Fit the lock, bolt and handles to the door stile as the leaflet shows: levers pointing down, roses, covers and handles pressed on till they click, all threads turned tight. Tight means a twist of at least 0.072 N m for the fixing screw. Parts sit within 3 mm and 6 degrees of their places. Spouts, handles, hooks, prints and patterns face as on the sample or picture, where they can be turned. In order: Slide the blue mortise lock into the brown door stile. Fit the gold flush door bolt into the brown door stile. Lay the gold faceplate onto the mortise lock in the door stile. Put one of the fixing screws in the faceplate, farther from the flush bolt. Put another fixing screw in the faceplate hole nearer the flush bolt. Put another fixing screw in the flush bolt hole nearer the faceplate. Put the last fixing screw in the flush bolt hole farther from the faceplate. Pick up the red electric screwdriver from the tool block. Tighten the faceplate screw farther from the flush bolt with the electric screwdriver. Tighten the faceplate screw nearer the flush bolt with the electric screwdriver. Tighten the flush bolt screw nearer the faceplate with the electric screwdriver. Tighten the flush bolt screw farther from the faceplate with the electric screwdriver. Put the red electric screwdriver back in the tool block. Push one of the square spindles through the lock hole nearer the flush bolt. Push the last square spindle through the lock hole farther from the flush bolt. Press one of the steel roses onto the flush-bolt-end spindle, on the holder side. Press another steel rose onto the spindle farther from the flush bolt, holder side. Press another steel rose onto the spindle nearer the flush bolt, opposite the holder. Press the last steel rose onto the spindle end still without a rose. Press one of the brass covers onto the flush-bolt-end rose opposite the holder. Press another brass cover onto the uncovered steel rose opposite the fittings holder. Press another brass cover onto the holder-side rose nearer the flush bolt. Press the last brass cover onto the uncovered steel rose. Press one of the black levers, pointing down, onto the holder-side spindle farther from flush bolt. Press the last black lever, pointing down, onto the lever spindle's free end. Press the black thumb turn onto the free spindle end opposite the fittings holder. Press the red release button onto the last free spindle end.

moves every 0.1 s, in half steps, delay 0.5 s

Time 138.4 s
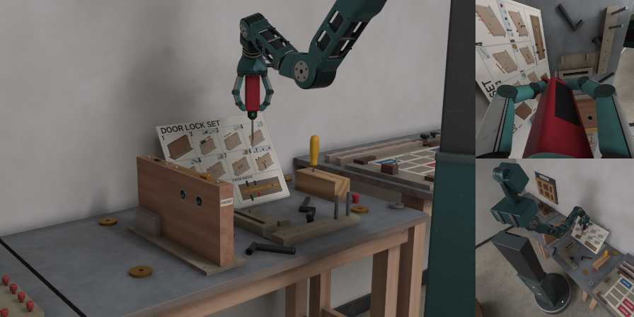C513 R510567697500600496503496400038t500476651i527516651m476514651e548534633

R502540498e500544500
R500536498e498542500
R500526500e496538504
hold
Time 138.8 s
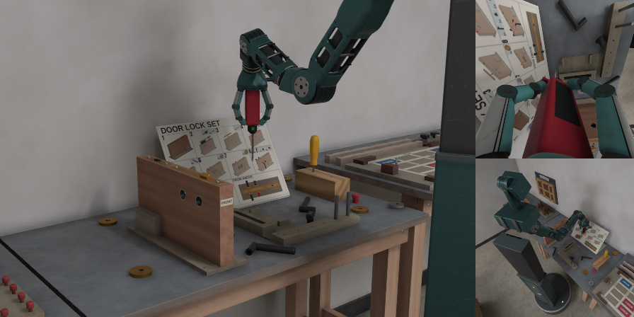C513 R510578697500600496503496400038t500476651i527516651m476514651e548543633

hold
hold
R502500498
hold
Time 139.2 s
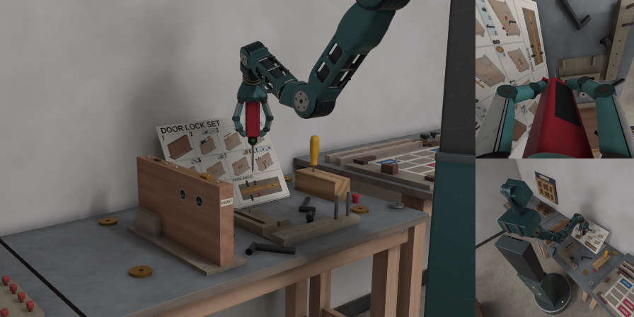C513 R510586696500600496503496400038t500476651i527516651m476514651e548552633

R504498502500502500500
R513498507500506500500
R527500518500512498500
R552500532500522496500
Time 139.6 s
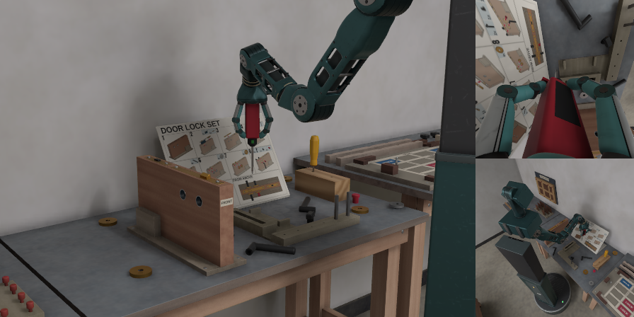C513 R510586697500600496503496400038t500476651i527516651m476514651e547555634

R573500547498532496500
R590502556498540498500
R598504559500542498500
R604506559500542496500
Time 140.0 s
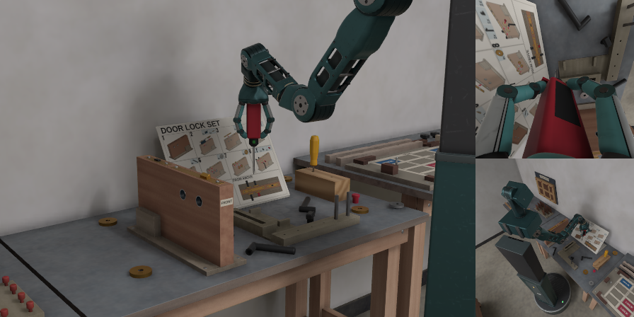C513 R511587698500600496500496400038t500476651i527516651m476514651e548555634

R604506555500542496500
R606504553502542496500
R606502551504540498500
R608500549504540498500
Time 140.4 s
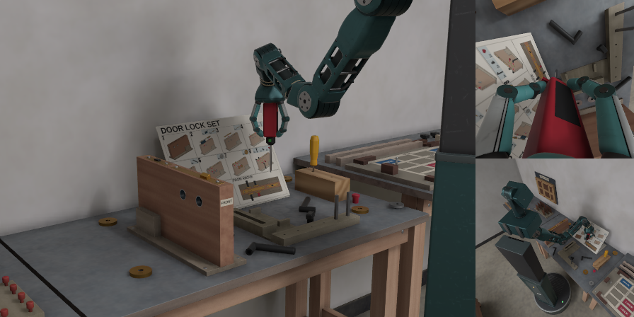C513 R527587707501600495477495403038t500476651i527516651m476514651e552553639

R607500547506538498500
R603500543508538499500
R591504536508534499500
R566510524506526500500
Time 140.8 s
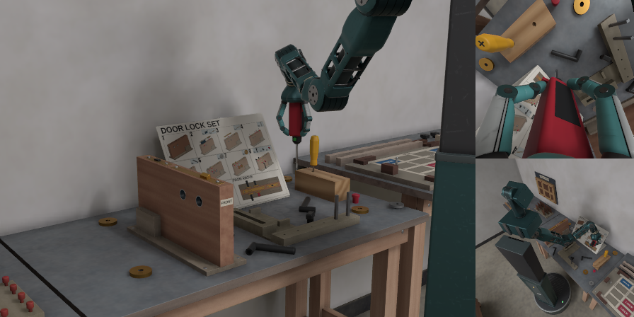C513 R549589719501600494449496414038t500476651i527516651m476514651e559550646

R539514513504516500500
R516510505
R504504502
R498502500
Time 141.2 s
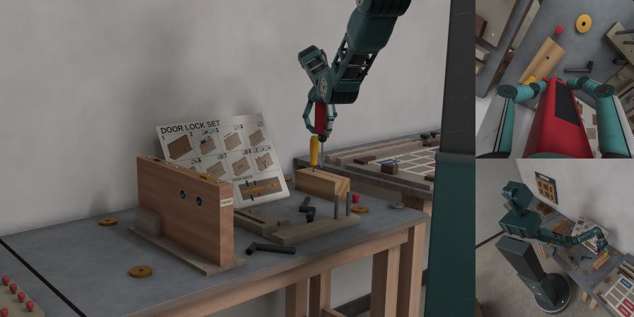C513 R570590728500600498427499431038t500476651i527516651m476514651e568546653

hold
hold
hold
R498508498
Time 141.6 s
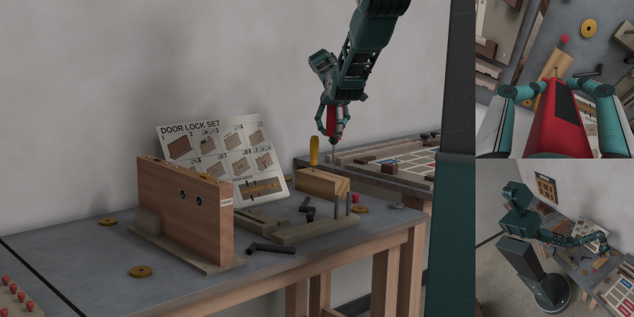C513 R578592731500600500421500439038t500476651i527516651m476514651e572545655

R494520496502500498500
R492528497
R494526498502500498500
R498524498
R500526498
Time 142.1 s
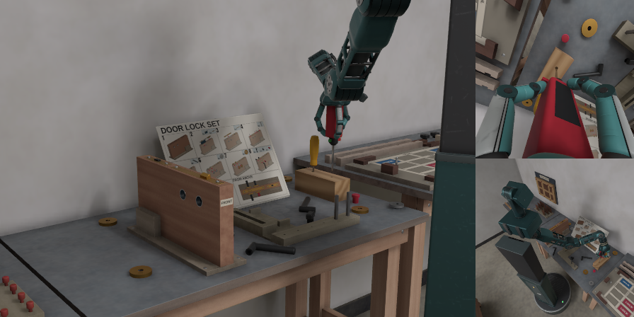C513 R577593731500600500421500439038t500476651i527516651m476514651e572545655

R500536498
R500546500
R500564498
R500576498
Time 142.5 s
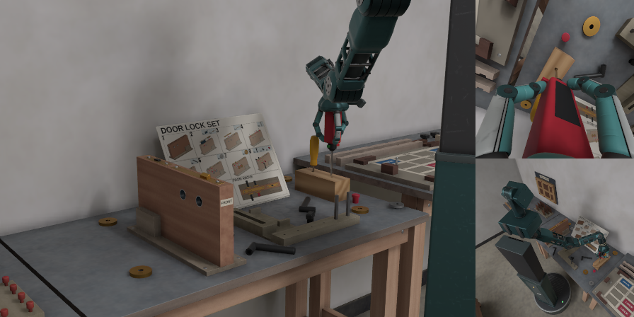C513 R576598731501600501421502439038t500476651i527516651m476514651e571546654

R500544504
R500520500
R500502496
R500498498
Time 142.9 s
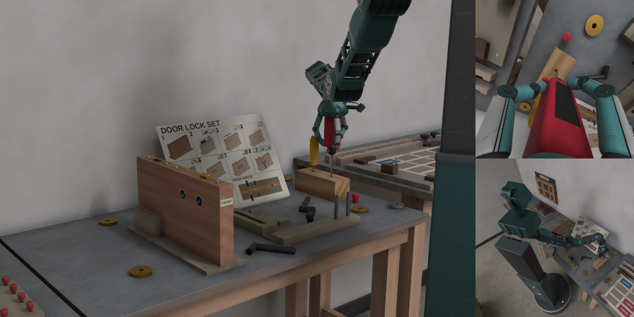C513 R576602731501600502421502439038t500477650i527516651m476514651e571545655

hold
hold
hold
hold
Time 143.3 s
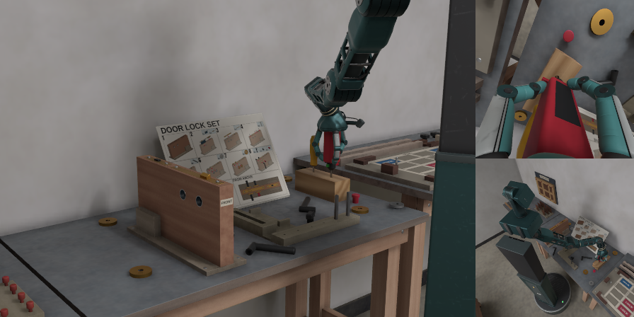C513 R576614731502600500421502439038t500477650i527516651m476514651e571545655

R500498498t500523488i469482483m530482482
Rt500501500i499500500m501500500
Rt500499500i501500500m499500500
Rt500499500
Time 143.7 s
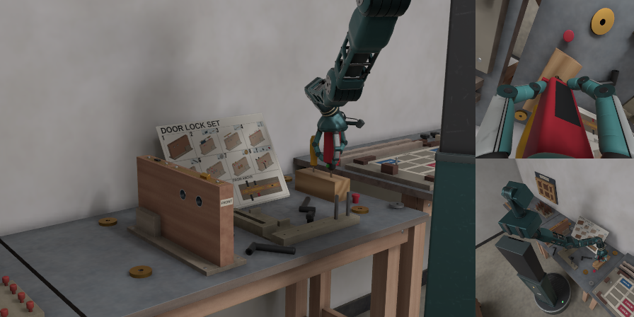C513 R576614731502600501421502439038t500477650i527516651m476514651e571545655

Rt500499499i500500499m500500499
Rt500498499i501500499m499501499
Rt500489500i506504500m493504500
Rt500489501i508504500m491505500
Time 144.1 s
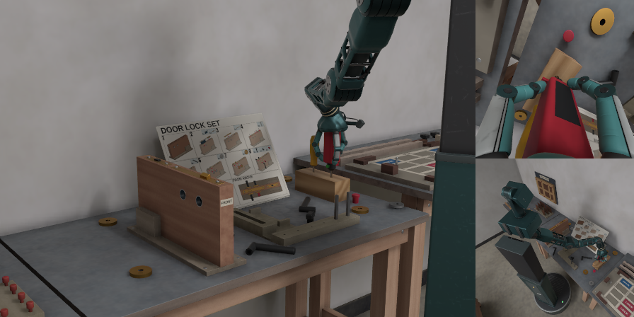C513 R576614731502600501421502439040t500475651i528516652m475514652e571545655

Ri505503501m494504501
Rt500496501i501500501
R500494500t500493501i503502501m496503501
R500482500i502501500m496502500
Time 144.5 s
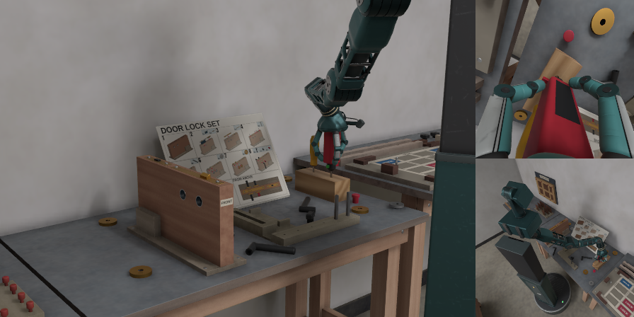C513 R576614731502600501421502439046t500472651i531518651m473516651e571545655

R500460500
R500434500
R500412500
R500400500
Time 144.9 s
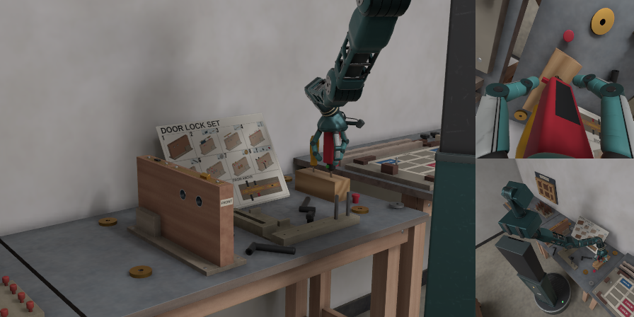C513 R576614731502600501421502439064t500462652i536521652m465520652e571545655

R501402488t500506500i495497500m505497500
R504410470500496500500t500511500i490494500m510494500
R504438438496494500500t500512500i490494500m510494500
R504472408492494499500t500512500i490494500m510494500
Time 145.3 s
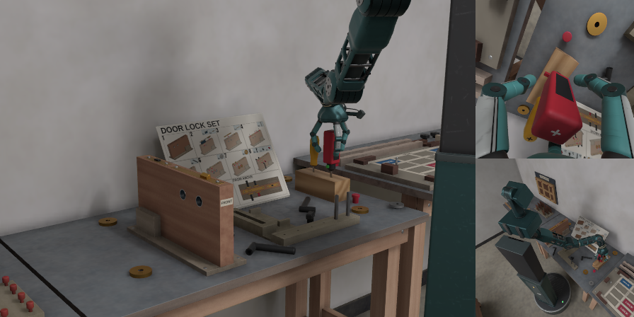C513 R576604731502600502421502439071t500456652i538522652m462522652e571546654

R498504390490496499500t500512500i490494500m510494500
R492526386492498499500t500510500i490494500m510494500
R488542391494502498500t500505500i496498500m504497500
R487552393t500503500i496497500m504498500
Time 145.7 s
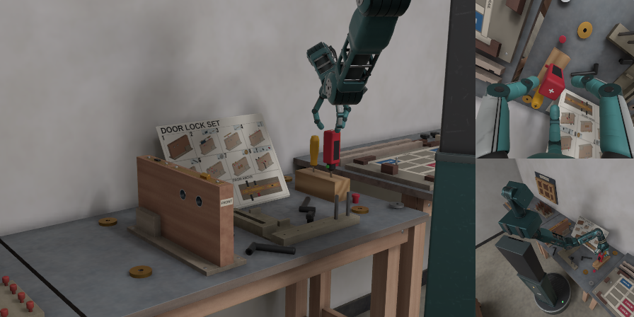C513 R577585727501600502422503437057t500464653i532519652m468519652e571547653

R485554395500504500500t500509496i490494495m510494495
R485554395502504500500t500501500i498499500m502499500
R485554395502504502500i500500501
R485554395
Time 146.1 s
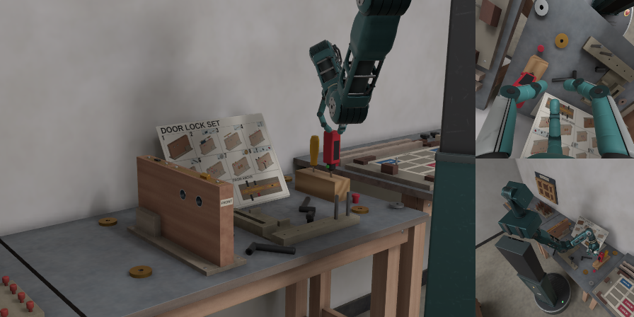C513 R576586705502600498423500436030t500478653i521512652m479512653e571558640

R485552401500500502500
R488550407500500502500
R491546424
R495540450500502502500
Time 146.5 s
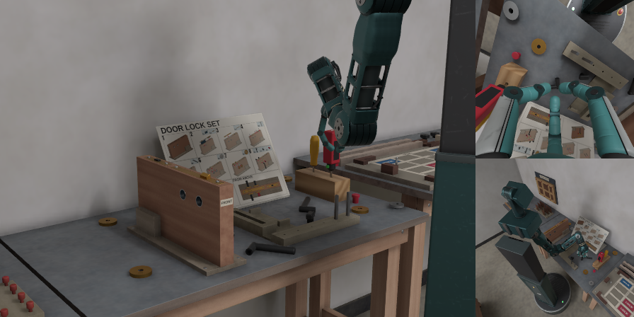C513 R573597683502600498422501438019t500482651i515509651m485509651e573568619

R496530476
R497520492
hold
R500504500
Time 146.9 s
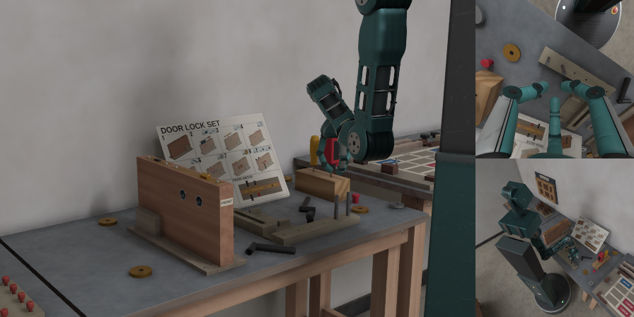C513 R570607663501600499421500438024t500480653i517510653m482510652e578573598

hold
hold
hold
R500510502
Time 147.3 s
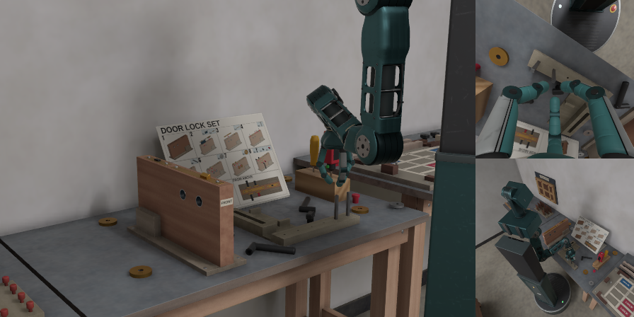C513 R569613658500600499421500439024t500480653i517510653m482510652e581573590

R500520502
R500536502502498500500
R502544502
R502542500
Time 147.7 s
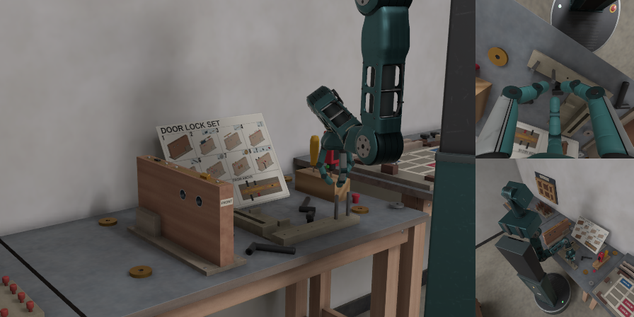C513 R569613658500600499421500439024t500480653i517510653m482510652e581573590

R502532500t500503500i497499500m502499500
R500524500t500505500i496497500m504498500
R500518502t500505500i495497500m504497500
R500510500t500505500i495497500m504497500
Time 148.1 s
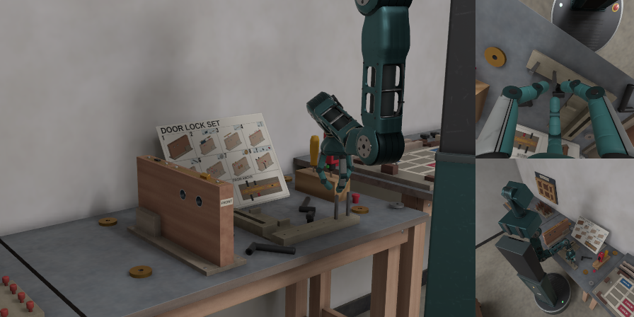C513 R569618659500600500421500438024t500480653i517510653m482510652e581573589

R500504500t500505500i495497500m505497500
R500502500t500505500i495497500m505497500
Rt500505500i495497500m505497500
Rt500501499i498499499m502499499
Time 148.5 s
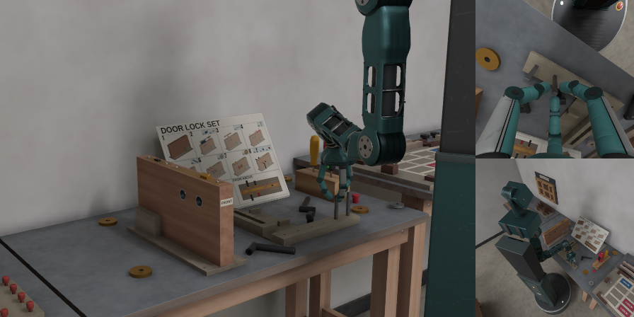C513 R569625659500600500421500438017t500483653i515508653m485509653e582573588

Rt500507496i490494494m510494494
Rt500513492i482490487m517490488
Rt500517490i478488484m522488484
Rm521488485
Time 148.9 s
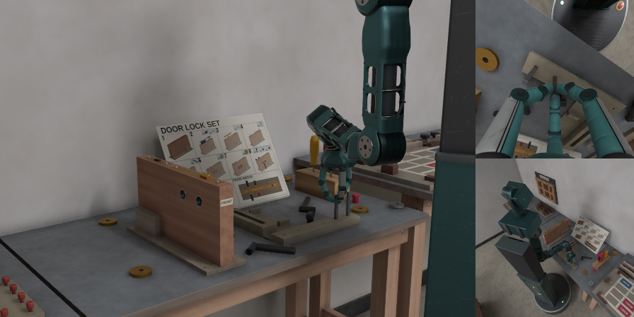C513 R569626659500600500421500438007t500489653i510506653m489506653e582573588

hold
R500498500t500515491i480489486
R500488500
R500476500500500502500
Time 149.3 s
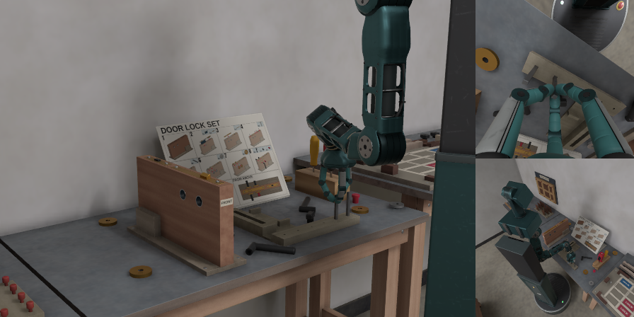C513 R569626659500600500421500438003t500490652i508505652m490506652e582573588

R494464500494502504500
R488460499489504509500
R472466506477504514500
R457480511467502518500
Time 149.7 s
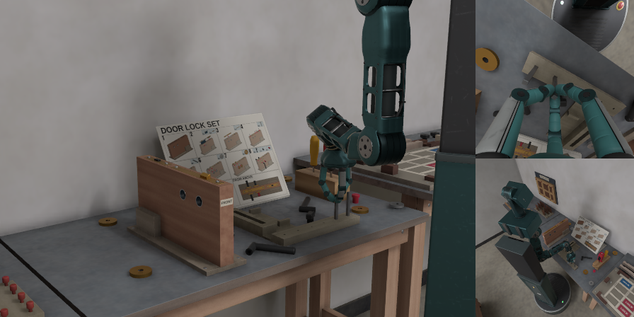C513 R569625659500600500421500438003t500491651i508505652m490506652e582573588

R439496522457500523500
R428508527455498523500
R417510524456498525500
R409506512458502529500
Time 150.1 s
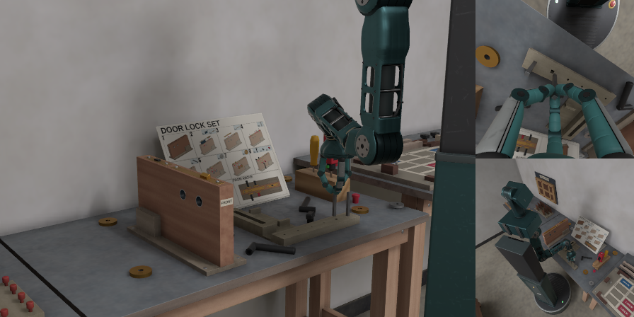C513 R568618659496600495420494440003t500491651i508505652m490506652e581573590

R405498491464508535500
R406488470471512538500
R412478450477514542500
R420470439481512543500
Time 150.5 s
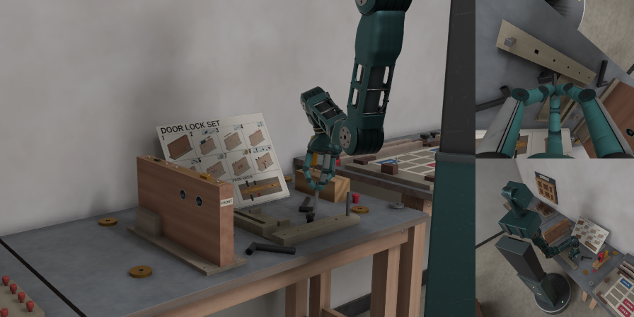C513 R554618662481592467424465446003t500491651i508505652m490506652e574571608

R427468431483508547500
R427472431481502549500
R424482441477498548500
R421494453475496546500
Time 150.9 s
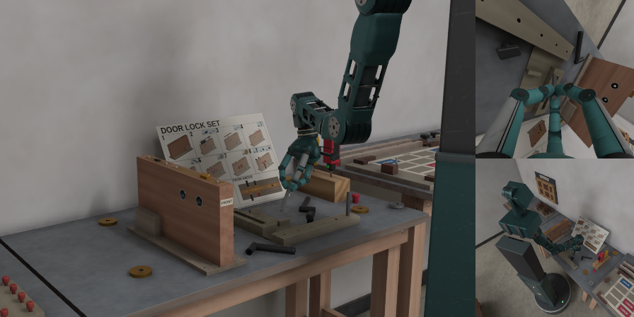C513 R534616659458574447434435462003t500491651i508505652m490506652e569567621

R415506464473500544500
R413514466473502542500
R423512465477508538500
R437504464482512531500
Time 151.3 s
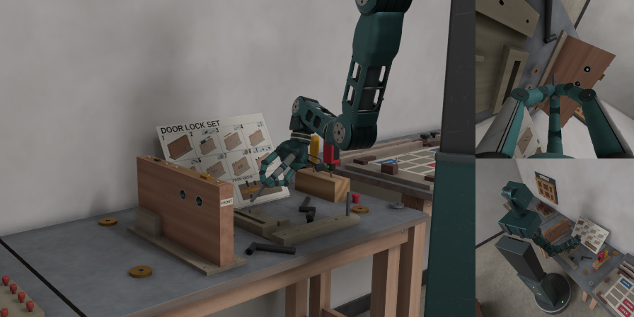C513 R518610645436549441458413474003t500491651i508505652m490506652e571569614

R456500467489510521500
R472498474495508512500
R487498483498504506500
R493500492
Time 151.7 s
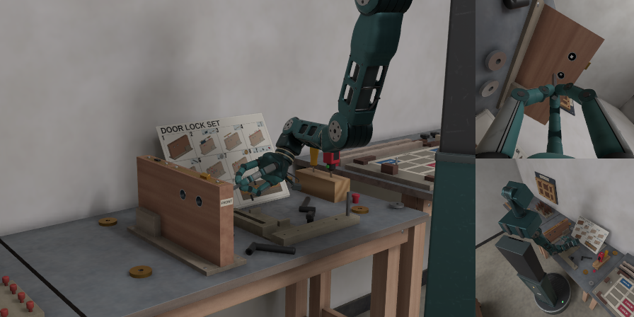C513 R500610638427516434486401492003t500491651i508505652m490506652e569569616

R496500496
hold
hold
hold
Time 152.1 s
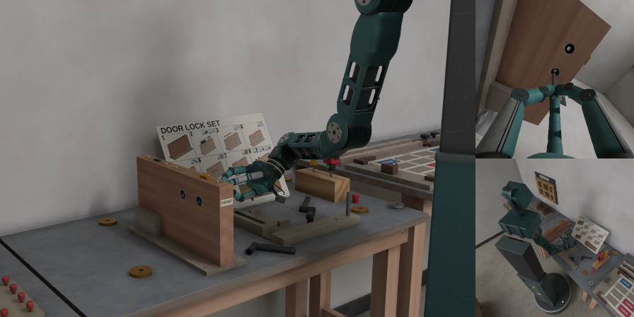C513 R492609632422501438500400500003t500491651i508505652m490506652e568569614

R496500496504502506500t500514492i480489486m521487484
R491502493509502513500
R485502485511504517500
R479502479511504519500
R476502478
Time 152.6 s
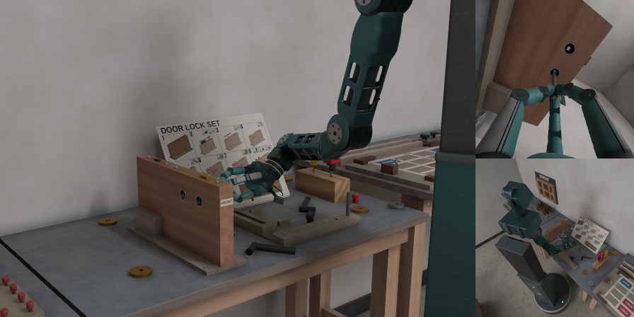C513 R491609631421500438500400499003t500491651i508505652m490506652e568569613

R477500480
R477500484
R479500485
R477500484
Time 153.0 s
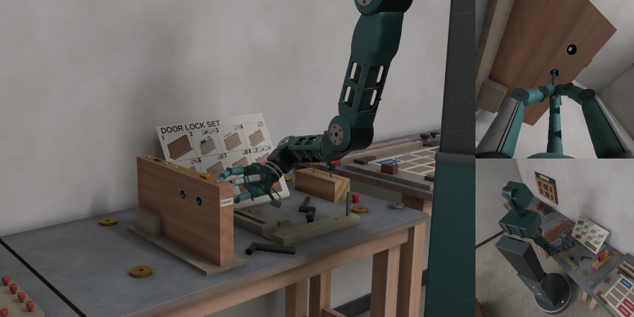C513 R489609630421498439507400494003t500491651i508505652m491505652e569570611

R475498480
R472500476
R470500476
R475500480
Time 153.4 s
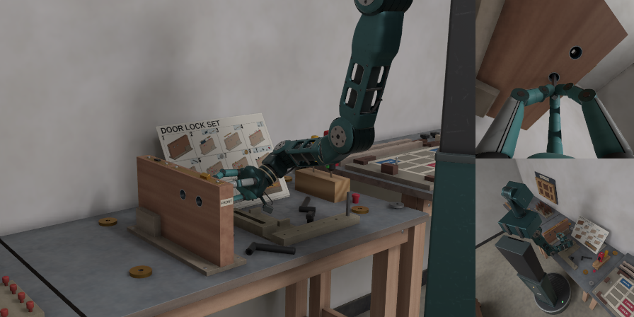C513 R485609626420495440513401491003t500491651i508505652m491505652e568570609

R481500485
hold
hold
hold
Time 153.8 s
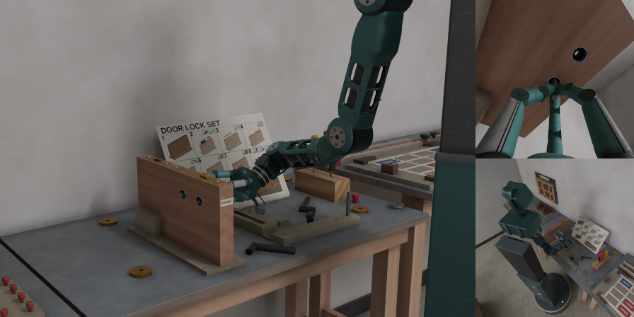C513 R479609622420495440512401491003t500491651i508505652m491505652e567570608

Rt500507497i489495494m511493494
Rt500501500i499500500m501500500
Rt500499500i501500500m499500500
Rt500498499i501501499m499500499
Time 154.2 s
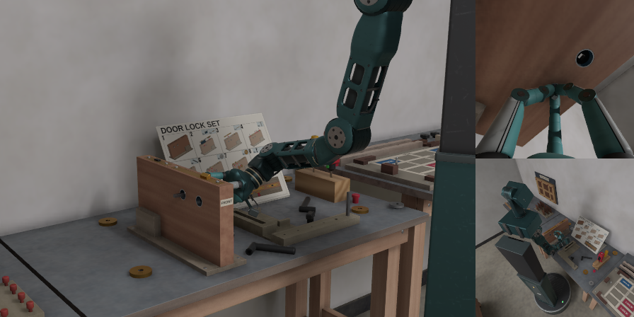C513 R475609619420495440512401491003t500491651i508505652m490506652e566570607

Rt500497499i502501499m499500499
Rt500497500i502501500m499501500
Rt500495501i506503500m496502500
Rt500495501
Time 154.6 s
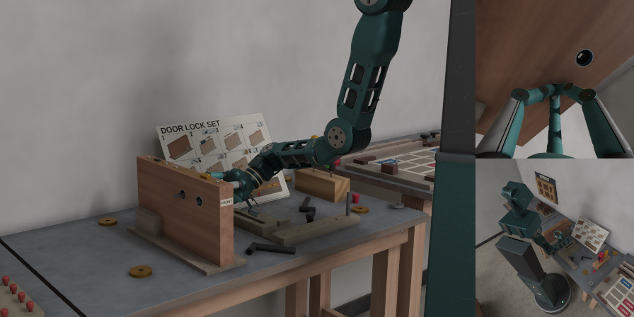C513 R475609619420495440512401491005t500490652i509505653m489506653e566570607

Rt500495501i505503501
Rt500496501i502501501
R502500502t500496501
R511500509
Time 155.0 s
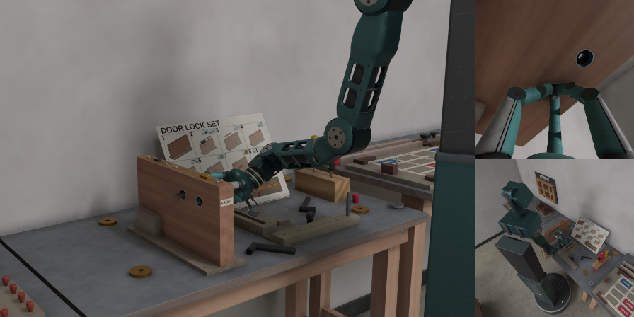C513 R475609619420495440512401491010t500487651i511506652m488507652e566570607

R521500517t500499501
R532500524t500501500
R542500531504500498500t500499500i502501500m498501500
R555500538510500493500
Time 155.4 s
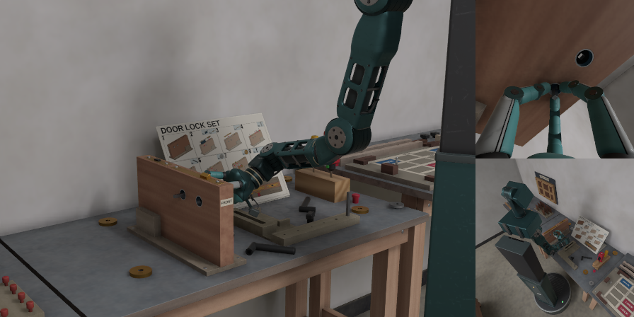C513 R476609619420495440512401491019t500483652i516509652m484509652e566570607

R571498543517500485500t500499500
R588498548524500476500
R596498550530500470500
R599498547532500466500
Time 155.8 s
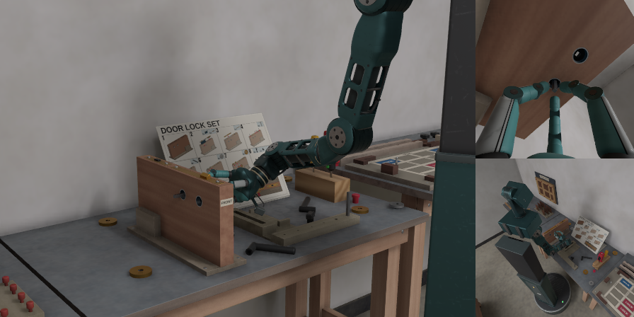C513 R480609623420496440512401491020t500481653i516509653m484509652e567570608

R601498543530502464500
R601500541529502462500
R603500537527502462500
R603498537527502460500
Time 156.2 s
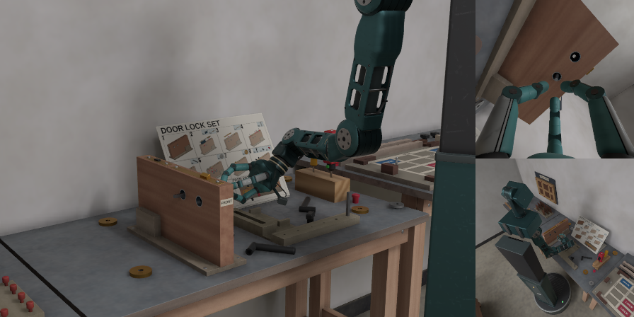C513 R496610632421514441500403478024t500480653i518510653m482510652e572571606

R603498537527502460500
R601496539527502458500
R601496539527504458500
R599496541527506456500
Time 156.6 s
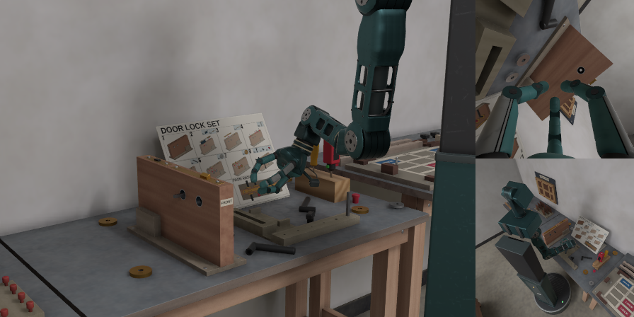C513 R517610641428546449475413458024t500480653i518510653m482510652e576572601

R599496543525506456500
R599494543525508456500
R595494544525508456500
R593496542527508454500
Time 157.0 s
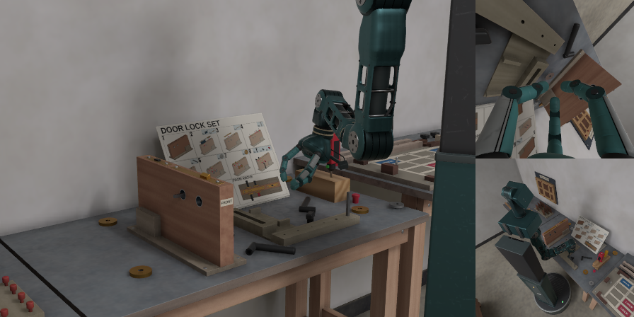C513 R539610649443573462451433444024t500480653i518510653m482510652e578572599

R581500537525508456500
R564506530523506462500
R544510521518504471500
R525514510511502479500
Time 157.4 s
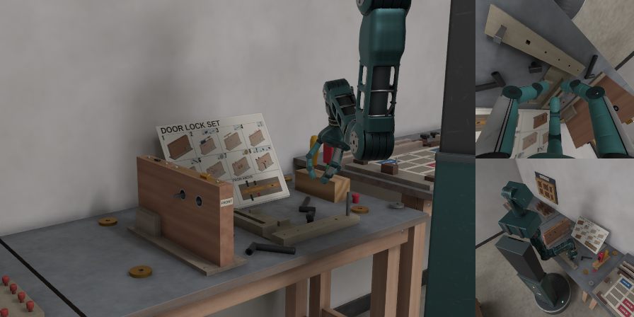C513 R560610658467592479432461438024t500480653i518510653m482510652e579572598

R512514505505500490500
R504512504504500496500
hold
R500504498
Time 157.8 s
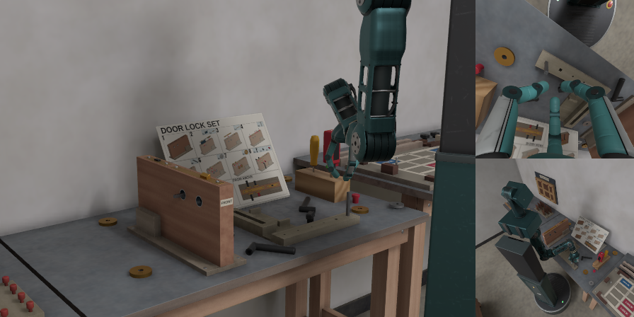C513 R576611665493600496422492438024t500480653i518510653m482510652e579573596

hold
hold
hold
R500508500
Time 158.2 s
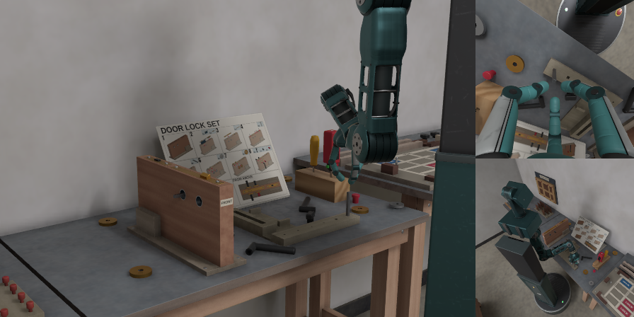C513 R579613667500600500421500438024t500480653i518510653m482510652e579573594

R500520500
R500534500
R502544500
R502540502
R502532500t500503500i497498500m502499500
